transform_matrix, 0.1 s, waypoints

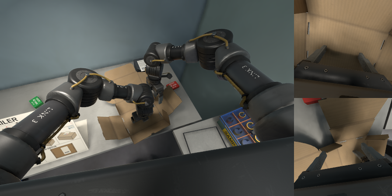R 545 -122 105, -8 -4 -100, -93 -37 9, 110. L 449 -25 17, 19 7 -98, 33 -94 0, 100. Base. Head -9 57. Camera 116 -9 757, 54 -8 -84, -15 -99 0
right matrix: 0.368 -0.926 -0.083 0.545 -0.930 -0.366 -0.037 -0.122 0.003 0.091 -0.996 0.105; gripper: 0.110
left matrix: 0.924 0.328 0.195 0.449 0.321 -0.945 0.067 -0.025 0.206 0.000 -0.979 0.017; gripper: 0.100
base: 0.000 0.000 0.000
head: -0.149 1.001

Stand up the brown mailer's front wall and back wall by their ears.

right matrix: 0.369 -0.902 -0.223 0.500 -0.929 -0.357 -0.092 -0.142 0.004 0.242 -0.970 0.099
left matrix: 0.920 0.337 0.198 0.452 0.329 -0.942 0.071 -0.024 0.211 0.000 -0.978 0.009
head: -0.159 0.997
